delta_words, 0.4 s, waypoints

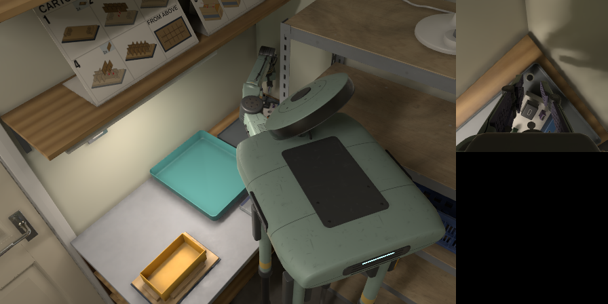R 86 1211 1606, -4 98 21, 99 1 13, 32. Base. Camera 1300, -6 71 70, 100 9 0

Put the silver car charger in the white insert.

R left 5 down 3 away 10 tipaway 2 ccw 2 B500500500
